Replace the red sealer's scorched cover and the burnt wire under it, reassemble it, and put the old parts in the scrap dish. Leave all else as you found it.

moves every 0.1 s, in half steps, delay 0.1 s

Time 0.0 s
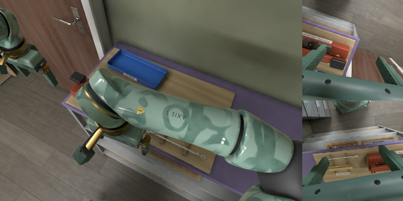C557 R482612290500600500406500535110e549562263 L404623352500600501407500536110e344587315

hold
B501501500
B504504499
R500500500 L500500500 B508509497
B512514495
B515518494
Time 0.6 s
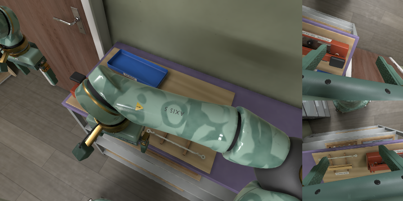C557 R480612294500600500407499536110e547562266 L404623356500600501407500537110e343587320

B518521493
B521523493
B523526492
B525528491
B526529490
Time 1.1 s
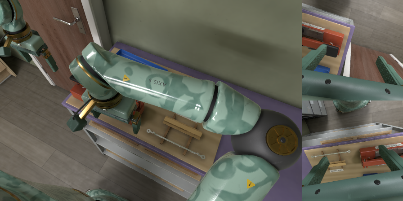C557 R474612309500600500408500539110e541562279 L400623373500600501408500540110e338587339

B526529491
B526529491
B525528491
B523526491
B521523492
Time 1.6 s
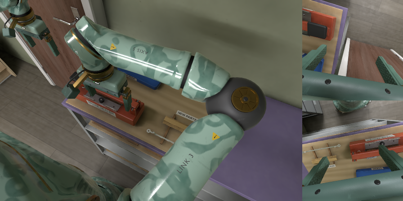C557 R468612326500600500409500542110e534562294 L396624393501600500410500543110e333587361

B518521494
B515518495
R499498497 L499498497 B512513496
B508509497
B504505498
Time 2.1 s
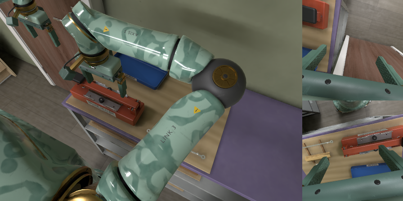C557 R465612336500600500410500543110e530562302 L394624404501600500410500544110e330587373

hold
hold
hold
hold
hold
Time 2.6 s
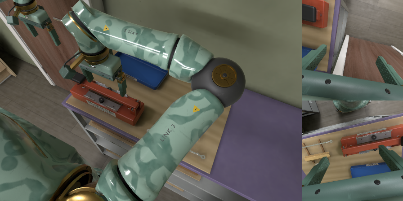C557 R465612336500600500410500544110e530562302 L394623404501600501411500545110e330587373

R499498497
R499496497e500504500 L501496498e501504503
Re499508502 Le500508504
Re499512502 Le500514504
Re499514502 Le502514505
Re498514504 Le502514505
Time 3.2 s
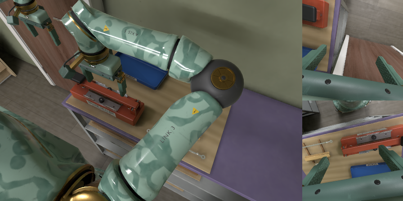C557 R465612336500600500410500544110e530565303 L394623404501600501411500545110e331590374

R500500500e498512504 L500498500e502512505
Re499510502 L500500500e501508503
Le501508503
hold
hold
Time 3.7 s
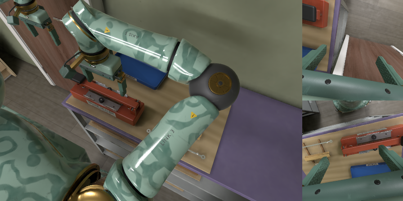C557 R465612336500600500410500544110e530567303 L394623404501600501411500545110e331592375

hold
hold
R509520510500538500500
R517540522500578500500
R521550528500596500500
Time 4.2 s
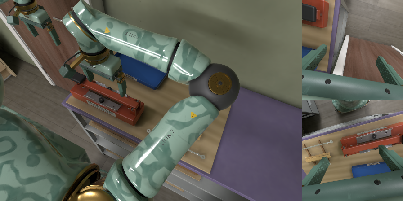C557 R466614337500600500420500560110e531570304 L394623404501600501411500545110e331592375

R523550529500600500460
R523548529500600500460
R522550526501598498460
R520554525501592498469e507550509
R516558524500582500500e508556507
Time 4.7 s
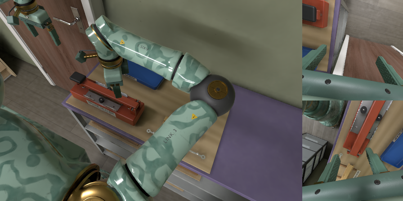C557 R472628345500600500500500600043e533582306 L394623404500600501411500545110e331592375

R515562517500564500500e507554505
R511564511503546499500
R504558506503526499500
R501548503501510498500
R500528500500502500500
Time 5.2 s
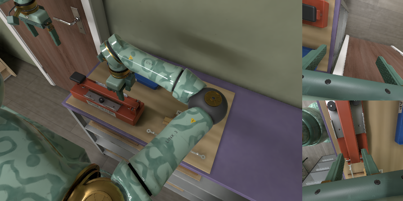C557 R475645349500600500544500590038e534594307 L394623404500600501411500545110e331592375

hold
R501500498
hold
R499502497
R499520497
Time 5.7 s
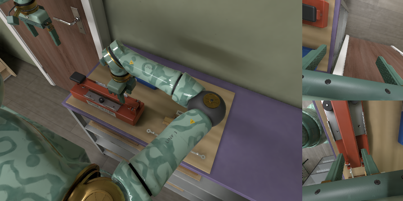C557 R475647349500600500544500590038e535595307 L394623404500600501411500545110e331592375

R499538497
R499542497
R499534497
R499518497
R501504498501500498462
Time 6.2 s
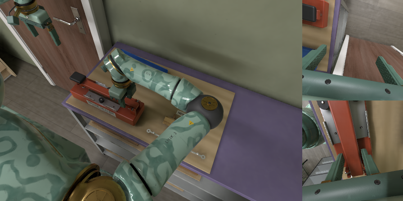C557 R474656349499600500544500590038e535601307 L394623404500600501411500545110e331592375

hold
R500498500500500500500
hold
R498496499 L503500497500508500500
R498476499 L520506487500544500500
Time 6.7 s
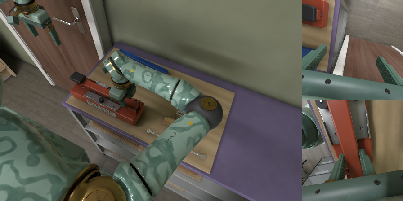C557 R475656349500600500544500590030e534600307 L394623404500600501411500545110e331592375

R503454499500502500500 L538512475500584500500e523510512
R517450494502508501500 L550514468500606500500e533514515
R536458486501518503500 L552514467500610500460e538510518
R563476478501532503500 L553518465500612500460e534512516
R586492470499544502500 L552516467500612500460e539514516
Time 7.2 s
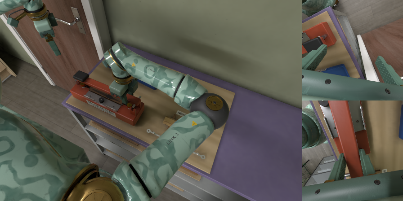C557 R480647347500600500553500585030e540595301 L405627398500600500474500597078e340595380

R603504464500552500500 L552514467500610500460e542512515
R613514460500556500500 L552514467500610500500e544516514
R619522457500558500500 L550516466500610500500e547518512
R619526457500558500500 L552518467498610499500e543514511
R616526459501558498500 L551516469498610499500e546512510
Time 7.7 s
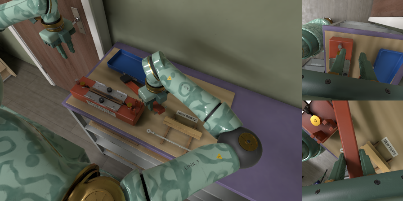C557 R510650338499600500587501549030e553599275 L420632389500600501571500571029e352599383

R620524460500562496500 L550516468500612500500e546516508
R619526462499560497500 L550516468500612500500e552518506
R618530459498560499500 L552518467501610498500e550516503
R616534459499560497500 L551520469501610498500e551522501
R611536461499558497500 L550518468500610500500e552526499
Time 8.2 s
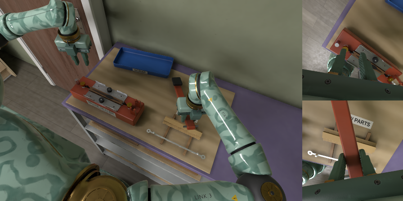C557 R542658328499600500600501495030e556602255 L434637381500600501597500475029e366604385

R598540466499550497500 L550520466498612499500e555524497
R581542470499542497500 L551522469498612499500e554524494
R558546478498530499500 L551526469500610500500e553530491
R538548485498520499500 L550530468501610498500e552534489
R518548492498512499500 L547536469499604497500e546534486
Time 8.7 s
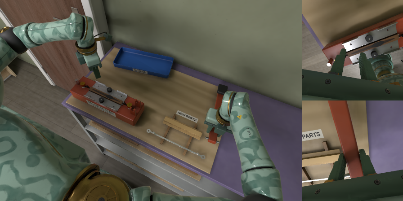C557 R564670321499600500591501459031e555605249 L448643372500600501526501403029e381611383

R505544498 L541542473498590499500e540544482
R502526501 L526544483500560500500
R501508498 L512540492500530500500
L502524496
hold
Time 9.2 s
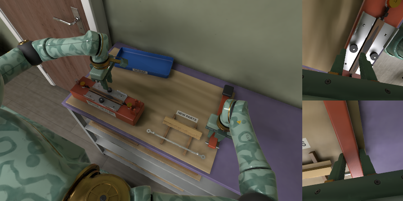C557 R566677321500600500590500456030e555607250 L456654368500600500468500405029e387621380

L500500500501500498500
hold
hold
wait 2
L499498497
hold
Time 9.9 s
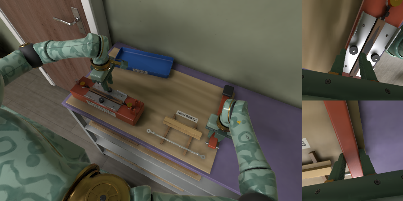C557 R566677321500600500590500456030e555607250 L456654368500600500468500405029e387622379

hold
hold
L499518497
L500536496
L502528496500502500500
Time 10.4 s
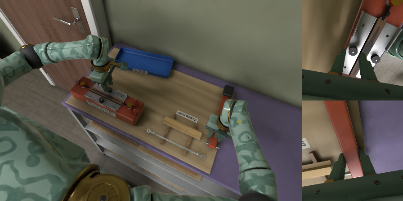C557 R566677321500600500590500456030e555607250 L456658367500600500468500405029e387625378

R500500500500502500510 L501508498500502500470
R500500500500502500508
hold
R498498499
R498494499 L498498499500492500500
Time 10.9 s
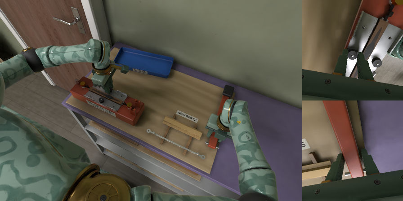C557 R566677321500600500590500456038e555607250 L456659367500600500468500405021e387626378

R498478499 L498498499500450500500
R498462499 L500498500502406501500e495472511
R499452497 L498498499502388501500
R501456498 L498498499500384500500
R500472500 L498498499500384500500
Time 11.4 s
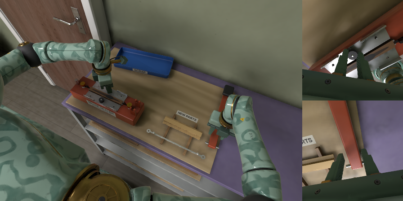C557 R566668320500600500590500456038e555604249 L456659367501600500545500411020e385619381

L498498499502382501500e498464510
L498498499501382503500
L498498499499384502500
L500498500500384500500
L500498500502384501500
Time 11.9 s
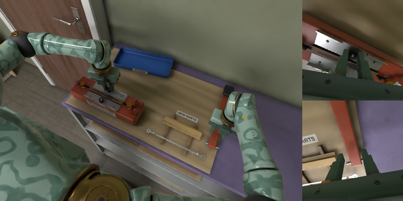C557 R566667320500600500590500456038e555604249 L456660367500600500600500499020e385609383

L500498500502382501500
L500498500502382501500e503468503
L500498500500384500500
L500498500500384500500
L500498500500382500500
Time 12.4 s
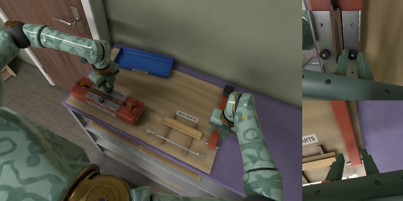C557 R566667320500600500590500456038e555604249 L456660367500600500546500589020e385600384

L502498501500382500500
L502498501502382501500
L502498501502384501500
L502498501500384500500
L502498501500384500500
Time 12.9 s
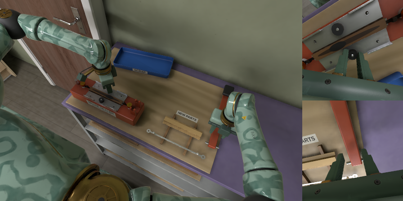C557 R566667320500600500590500456038e555604249 L455660367500600500442500582020e386589383

L502498501500384500500
L502498501502382501500
L501498503502382501500
L501498503502392501500e508468490
L501498503502432501500
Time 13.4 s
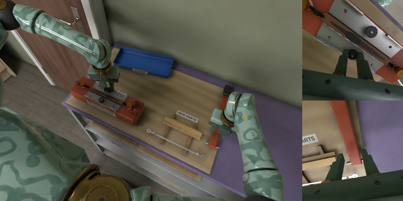C557 R566667320500600500590500456038e555604249 L456660367500600499401500487020e389579381

hold
hold
L501498503501500498500
hold
hold
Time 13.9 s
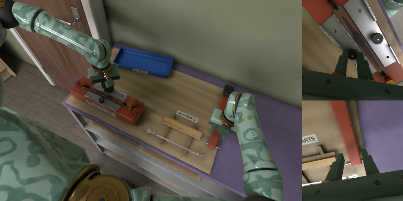C557 R566667320500600500590500456038e555604249 L456660367500600499403500476020e389578380

L501498503502502501510
hold
hold
hold
L499498497500508500500
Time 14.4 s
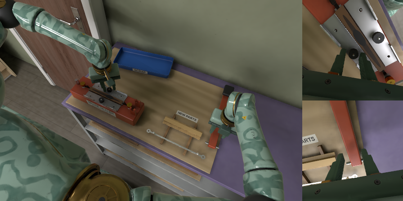C557 R566667321500600500590500456038e555604249 L456660367500600500403500477030e389578380

L499498497500548500500
L500500500500592500500
L500500500498614499500
L498500499498618499500
L498500499500618500500
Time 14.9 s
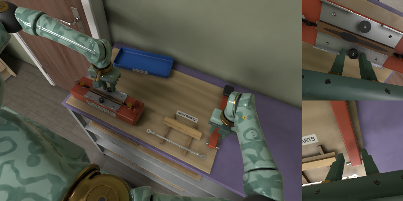C557 R566667321500600500590500456038e555604249 L456659367500600499415500553030e387586383

L498500499500616500500
L501500498500616500500
L500500500500618500500
L498500499500616500500
L498500499500618500500
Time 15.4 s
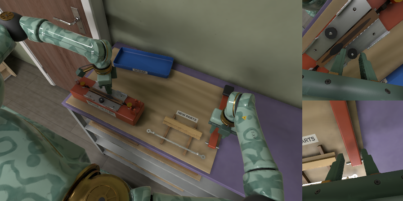C557 R566667320500600500590500456038e555604249 L456659367499600500509500600030e386596384

L498500499500616500500
L498500499498616499500e496542498
L499500497498616499500
L501500498500618500500
L501500498500618500500
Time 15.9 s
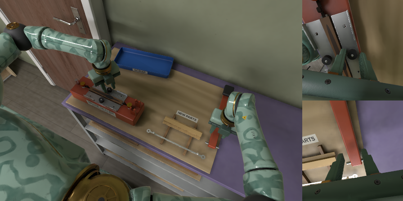C557 R566667320500600500590500456038e555604249 L456659367500600500588501547030e385604384

L500500500500616500500
L498500499501616498500e498542495
L499500497499618497500
L498500499498616499500
L500498500500616500500
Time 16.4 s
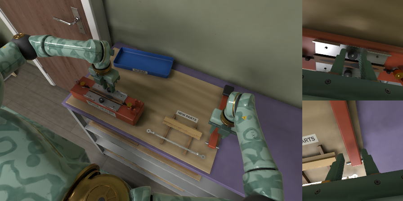C557 R566667321500600500590500456038e555604249 L456659367500600500576500435030e385616382

L500500500500618500500e505538487
L499500497500616500500
L499500497500616500500
L500500500500608500500e508536486
L500500500500568500500
